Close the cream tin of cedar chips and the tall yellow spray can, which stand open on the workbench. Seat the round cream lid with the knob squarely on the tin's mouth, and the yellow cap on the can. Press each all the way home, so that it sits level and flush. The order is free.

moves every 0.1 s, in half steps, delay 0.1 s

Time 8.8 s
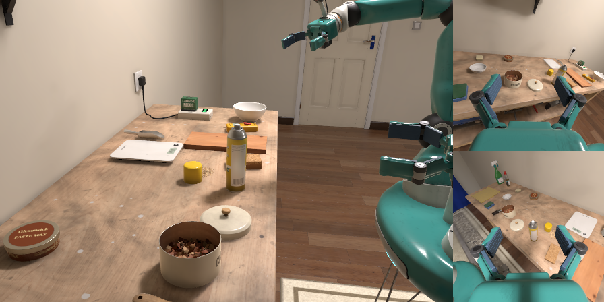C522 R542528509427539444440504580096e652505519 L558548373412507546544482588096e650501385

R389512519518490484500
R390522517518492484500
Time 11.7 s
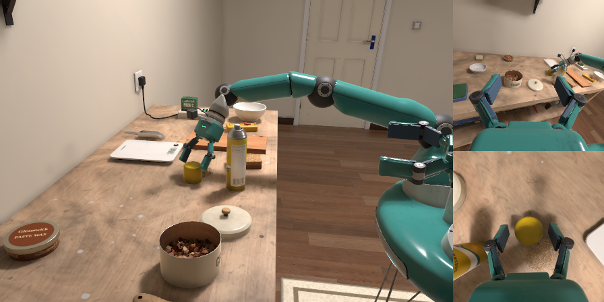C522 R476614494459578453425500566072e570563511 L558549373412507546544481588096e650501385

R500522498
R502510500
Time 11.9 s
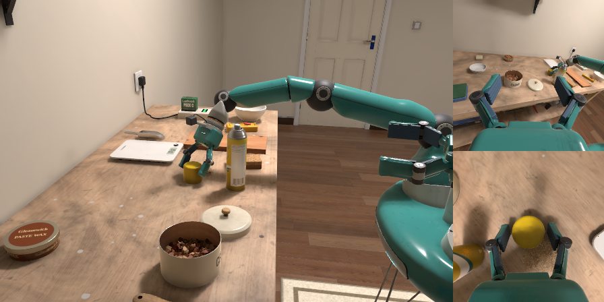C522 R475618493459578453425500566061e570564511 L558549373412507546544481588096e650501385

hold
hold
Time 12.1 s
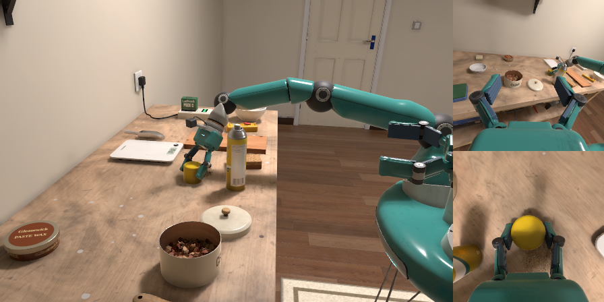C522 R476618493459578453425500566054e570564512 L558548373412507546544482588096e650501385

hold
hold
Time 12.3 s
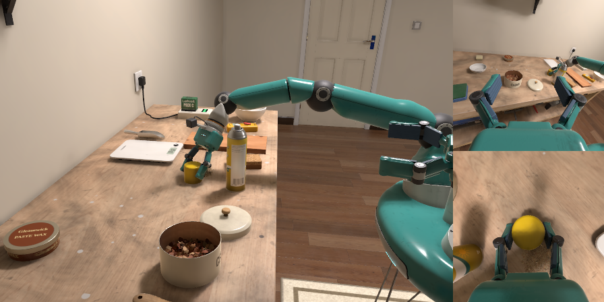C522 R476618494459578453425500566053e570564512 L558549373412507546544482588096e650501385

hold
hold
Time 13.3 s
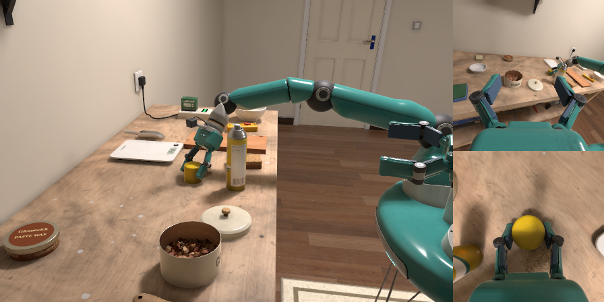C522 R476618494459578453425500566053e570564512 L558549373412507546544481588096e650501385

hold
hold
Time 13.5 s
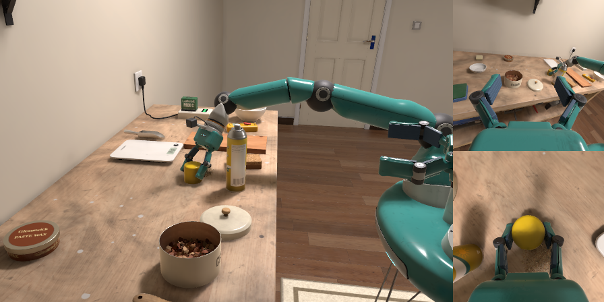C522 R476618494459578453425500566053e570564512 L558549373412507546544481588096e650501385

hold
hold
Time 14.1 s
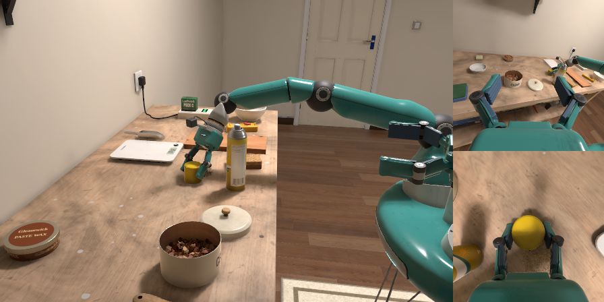C522 R475615494459578453425500566053e570563511 L557549373412507546544481588096e650501385

R506402498
R514396502500502500500
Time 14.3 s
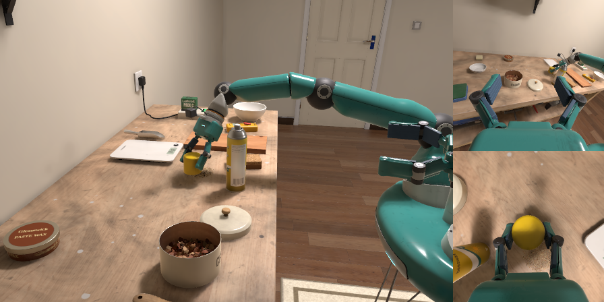C522 R476605493459578453425500566053e571560510 L558549373412507546544481588096e650501385

R522396503500504500500
R532398505500506500500
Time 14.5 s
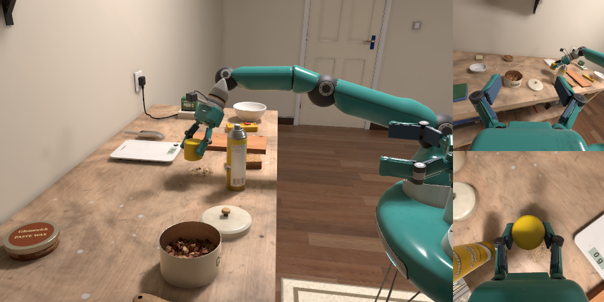C522 R477594494458578454426500567053e573554510 L557549373412507546544481588096e650501385

R540402505500508500500
R550406507500510500500
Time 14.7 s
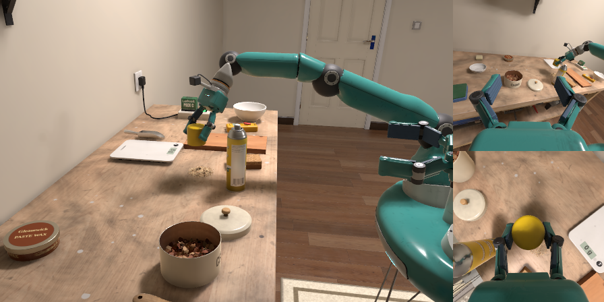C522 R481583494457578455427500569053e578545511 L558549373412507546544481588096e650501385

R560414509500512500500
R576430514500516500500
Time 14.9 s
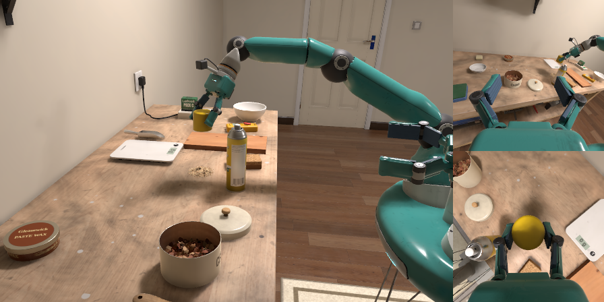C522 R486572495455578457430500572053e585534513 L558549373412507546544481588096e650501385

R588450516500518498500
R594478516500518498500
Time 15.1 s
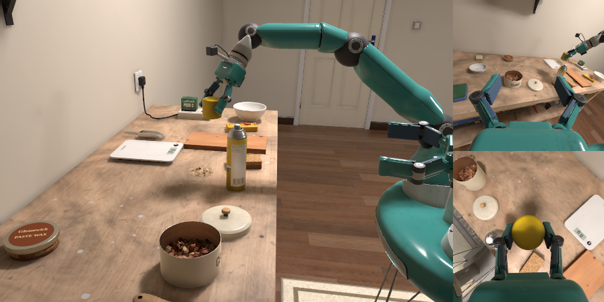C522 R494565497452578460435500576053e597523515 L558549373412507546545481588096e650501385

R588504514500516498500
R568516510500512498500
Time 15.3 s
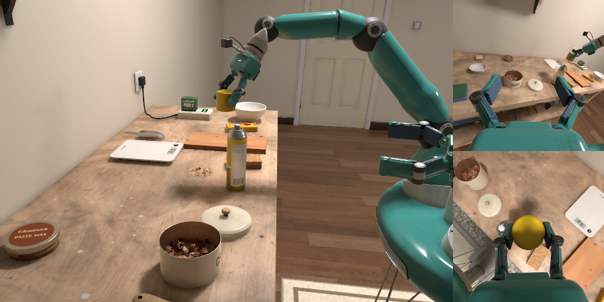C522 R504563498450578463441500580053e608516517 L558548373412507546545482588096e650501385

R546518507500508498500
R524512503500504498500
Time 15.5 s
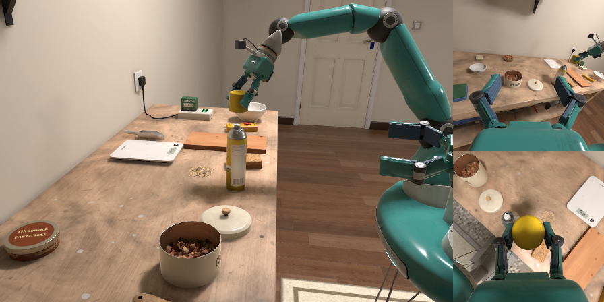C522 R511565499448578465444500583053e613513518 L558548373412507546545482588096e650501385

R508506500
hold
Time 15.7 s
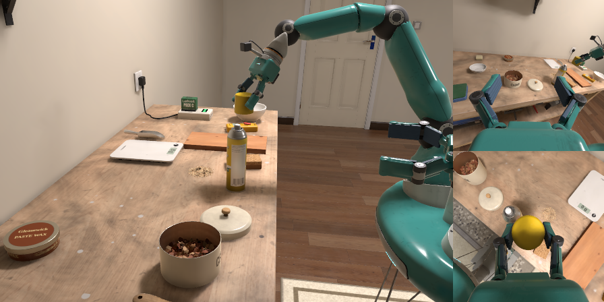C522 R513566500448578466445500584053e614512518 L558548373412507546545481588096e650501385

hold
hold
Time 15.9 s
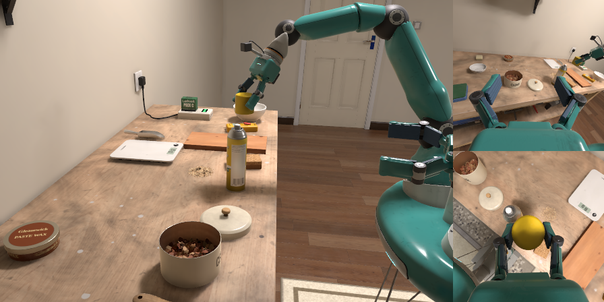C522 R512566500448578466445500583053e614512518 L558549373412507546544481588096e650501385

R493502472
R483502442
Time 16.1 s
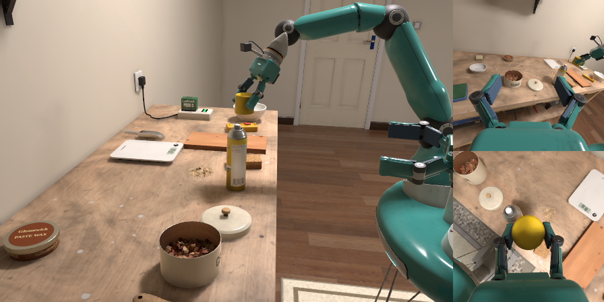C522 R512566499448578466445500584053e613513518 L558548373412507546544482588096e650501385

R478504419
R478510415
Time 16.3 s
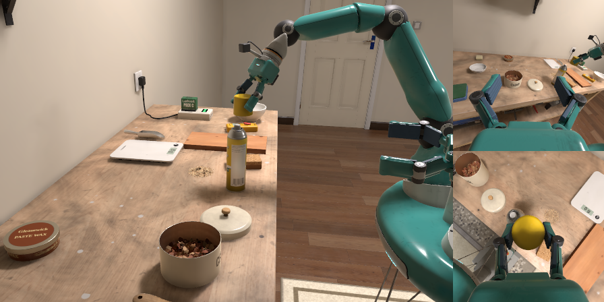C522 R510566492449579466445500583053e611513514 L558548373412507546544482588096e650501385

R485530444
R495546476500500502490
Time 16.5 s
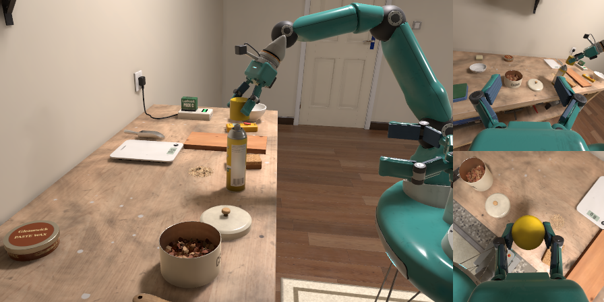C522 R508567483449579466445500583053e608513512 L558549373412507546544481588096e650501385

R500544496
R502532500
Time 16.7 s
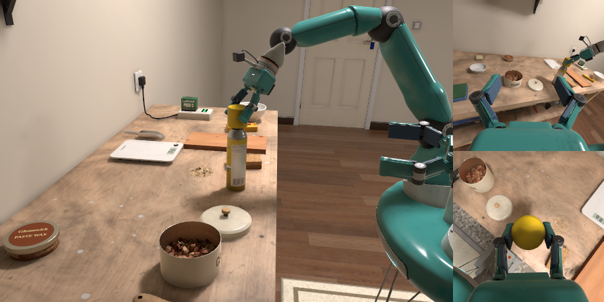C522 R507572481448578466445500583053e607514512 L558549373412507546544481588096e650501385

R502522500
R502516500
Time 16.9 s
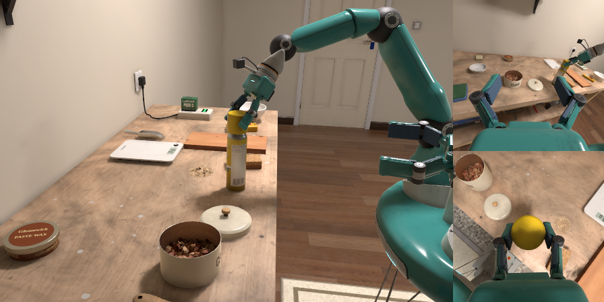C522 R507575481448578466445500583054e607514512 L558548373412507546544482588096e650501385

R502510500
hold
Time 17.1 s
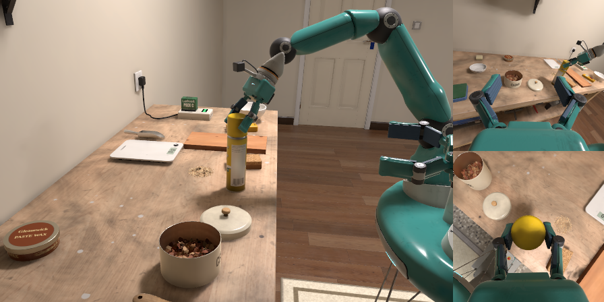C522 R507577481448578466445500583054e607514512 L558549373412507546544481588096e650501385

hold
hold
hold
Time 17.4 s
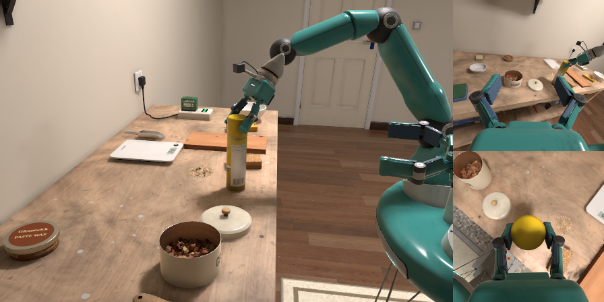C522 R507577481448578466445500583055e607514512 L558549373412507546544481588096e650501385

R500508500
R500516500
R502524500
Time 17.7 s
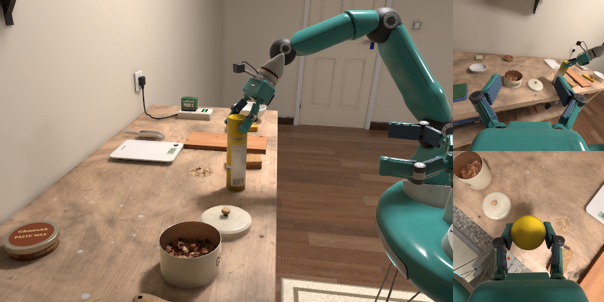C522 R507577481448578466445500584055e606514512 L558548373412507546544482588096e650501385

R502530500500500498500
R500530500
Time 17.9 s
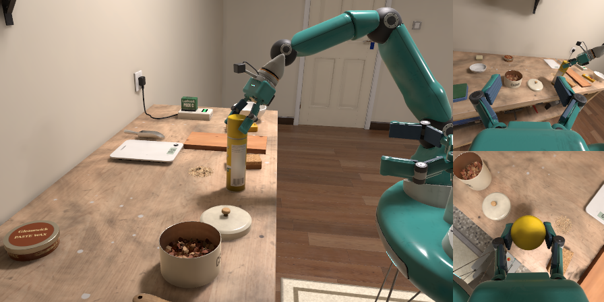C522 R507577481447577466445499584055e607514512 L558548373412507546545482588096e650501385

hold
hold
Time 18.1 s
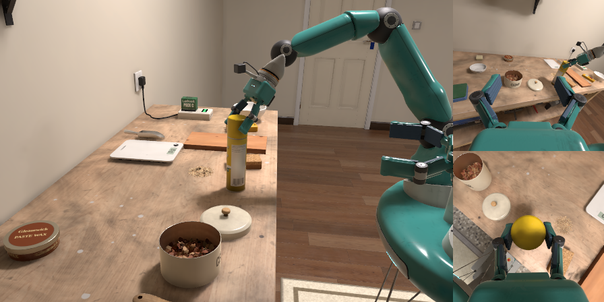C522 R507577482447577465445500584055e606515512 L558548373412507546545482588096e650501385

R500518500
R502508500502500496519
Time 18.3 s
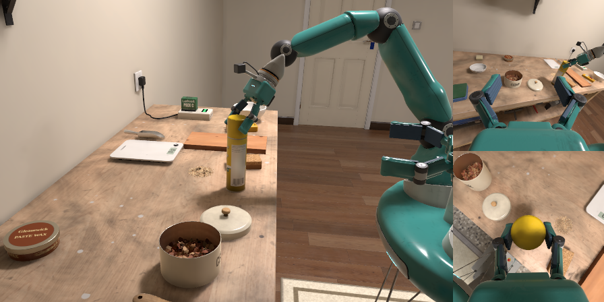C522 R507577482447577465445500584055e606515512 L558549373412507546544481588096e650501385

R502506500
hold
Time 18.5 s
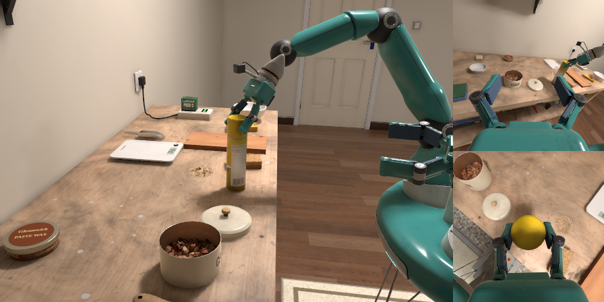C522 R507577482448578466445500584057e607515512 L558549373412507546544481588096e650501385

hold
hold
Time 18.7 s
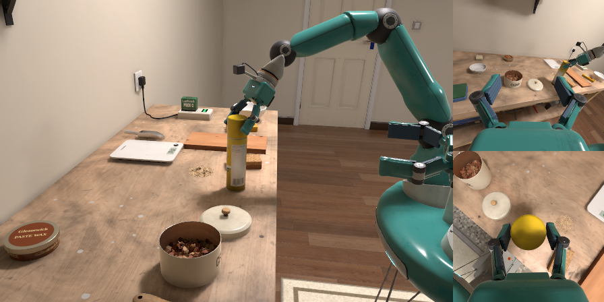C522 R507578482448578466445500584074e606515512 L558548373412507546544481588096e650501385

hold
R500496500500500500504
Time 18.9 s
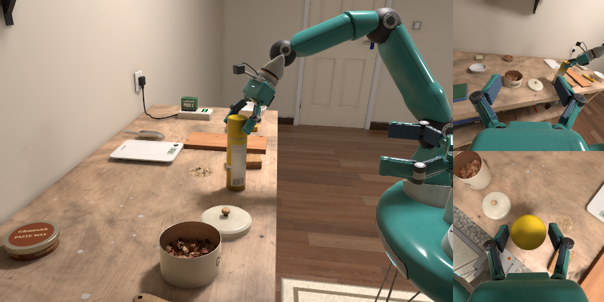C522 R507578482448578466445500584074e606515512 L558548373412507546544482588096e650501385

R504474502
R512450506500500500507
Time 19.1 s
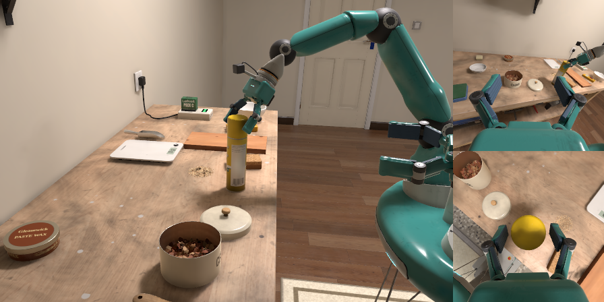C522 R507575482448578466445500584078e607514512 L558548373412507546544482588096e650501385

R530430519
R545424529500500500510
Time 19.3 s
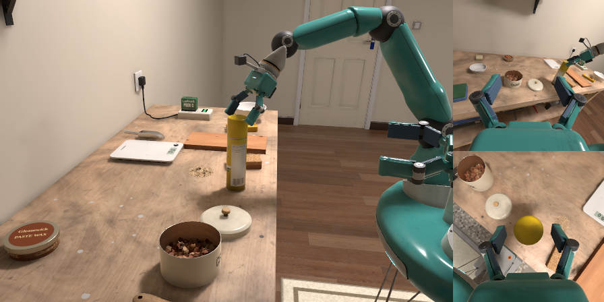C522 R510568483448578466445500584085e611512513 L558549373412507546544481588096e650501385

R561438540
R567460544500500500506
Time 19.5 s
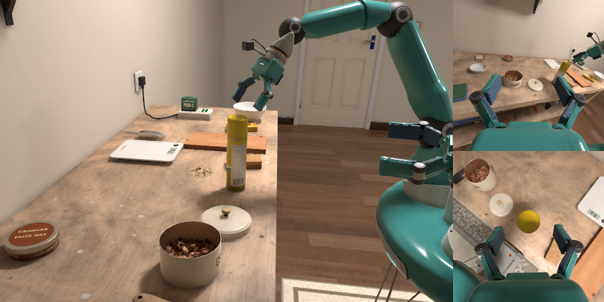C522 R516560487448578466445500584093e618509515 L558548373412507546545481588096e650501385

R555476535
R537486525
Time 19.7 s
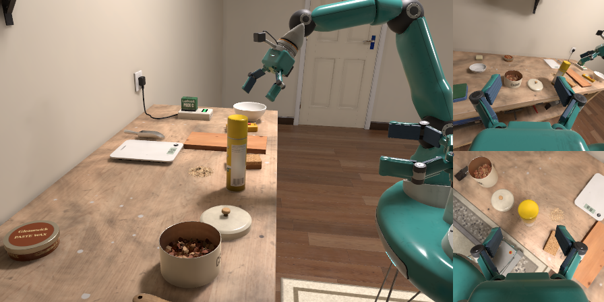C522 R523557491447578466446500584096e625507516 L558548373412507546545482588096e650501385

R518496512
hold
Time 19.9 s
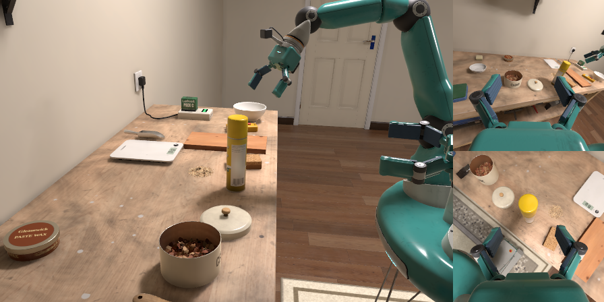C522 R525556493448578466445500584096e627507517 L558548373412507546545481588096e650501385

hold
R500502500
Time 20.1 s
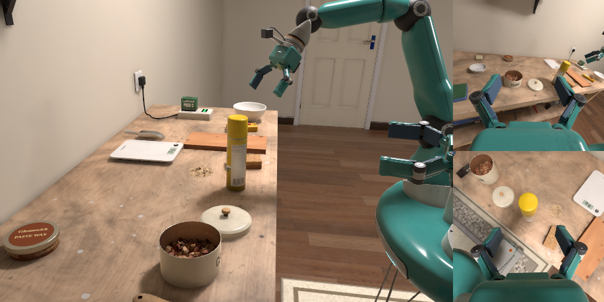C522 R525556493448578466445500584096e627507517 L558548373412507546544481588096e650501385

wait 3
R500504500
hold
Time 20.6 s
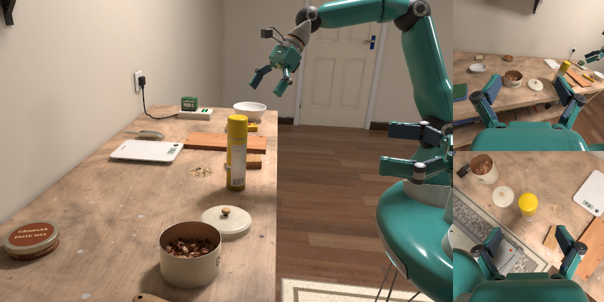C522 R525556493448578466445500584096e627507517 L558548373412507546544481588096e650501385

hold
R502502500
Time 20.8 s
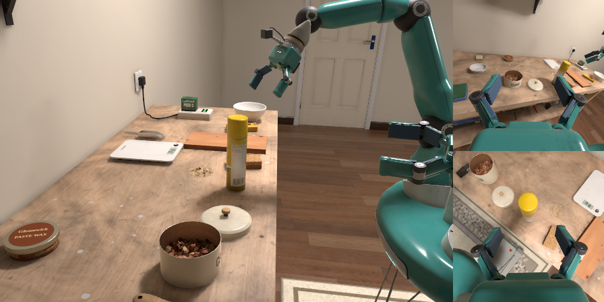C522 R525557493448578466445500584096e627507517 L558548373412507546544482588096e650501385

hold
L492500510496502496500
L473496529490506490500
